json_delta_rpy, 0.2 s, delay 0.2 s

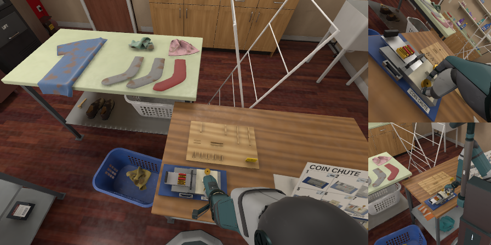R 60 404 70, 0 0 -100, 4 100 0, 12, tips 13 26 125, 15 63 126, 7 45 71. Base. Head 85 55. Camera -53 245 826, 5 57 -82, 100 -9 0

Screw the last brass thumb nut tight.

{"arm": {"grip": 0.15, "thumb": {"thumb_x": -12.1, "thumb_y": 4.2, "thumb_z": -0.2}, "index": {"index_x": 11.0, "index_y": -3.6, "index_z": -0.1}}}
